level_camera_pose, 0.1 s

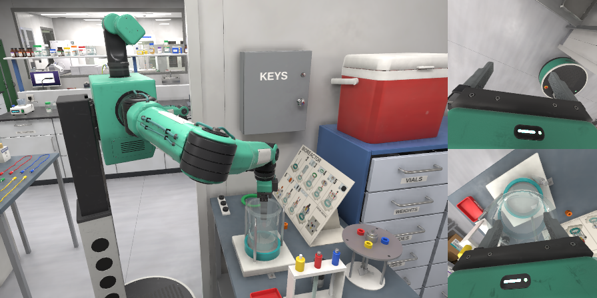R 128 536 839, 1 100 -1, 12 1 99, 81. L -283 605 1827, 0 100 0, 44 0 -90, 110. Base. Camera 736, -1 35 94, 100 2 0
R532634460501600499512501599081 L429651707500600500544500410110 B500500500

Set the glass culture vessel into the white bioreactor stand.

R532635460501600499512501599088
